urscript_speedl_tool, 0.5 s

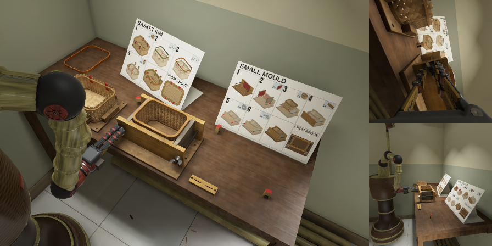R -217 814 652, 50 1 87, 17 -98 -9, 21. Base. Camera 869, 5 75 66, 100 -6 0

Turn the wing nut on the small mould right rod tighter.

speedl(in_tool([0.001, 0.000, 0.000, 0.00, 0.00, 0.00]), a=5)
rq_move(190)
set_base([0.000, 0.000, 0.000])
